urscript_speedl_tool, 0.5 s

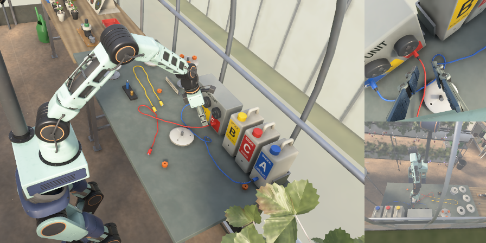R 198 910 996, 40 92 5, 13 0 -99, 36. Base. Camera 1015, 8 68 73, 99 -11 0

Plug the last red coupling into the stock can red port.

speedl(in_tool([-0.115, 0.061, -0.072, -0.41, 0.01, 0.96]), a=5)
rq_move(189)
set_base([0.000, 0.000, 0.000])
